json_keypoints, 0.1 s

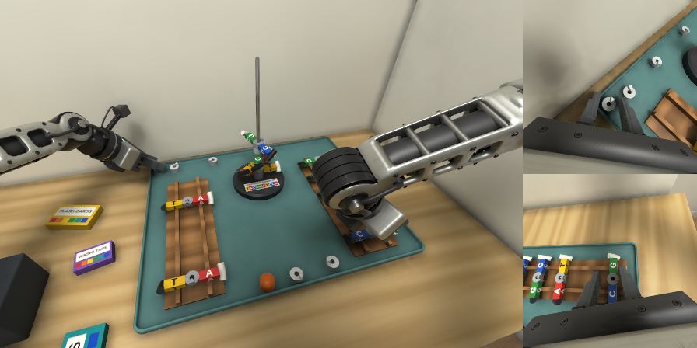R 347 -289 74, 17 -62 -76, -96 -27 0, 34. L 662 154 31, 40 -51 -77, -79 -62 0, 34. Base. Head -12 42. Camera 122 -17 430, 73 -16 -66, -21 -98 0
{"right": {"points": [326.1, -213.9, 165.3, 372.8, -281.2, 73.6, 321.2, -295.9, 73.7]}, "left": {"points": [614.2, 215.0, 123.1, 640.5, 137.6, 31.3, 682.7, 170.6, 31.2]}, "base": [0.0, 0.0, 0.000], "head": [-0.210, 0.726]}

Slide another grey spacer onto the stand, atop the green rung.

{"right": {"points": [326.1, -214.0, 165.2, 372.8, -281.3, 73.6, 321.2, -295.9, 73.7]}, "left": {"points": [614.1, 214.9, 123.3, 640.4, 137.5, 31.5, 682.7, 170.5, 31.4]}, "base": [-0.1, 0.0, 0.000]}
